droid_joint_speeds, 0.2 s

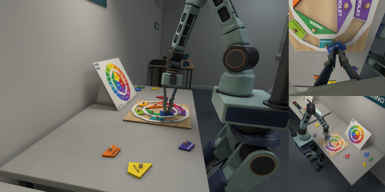R joints 37 25 8 139 25 23 22, 313 -89 86, 4 23 -97, -96 -24 -10, 11. Torso joints 376. Base. Camera 260 827 427, 18 -94 -29, -98 -20 4

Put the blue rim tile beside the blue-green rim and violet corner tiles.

[0.25, 0.02, -0.02, 0.06, -0.03, -0.05, -0.29, 1.00, 0.000, 0.000, 0.000, 0.00]
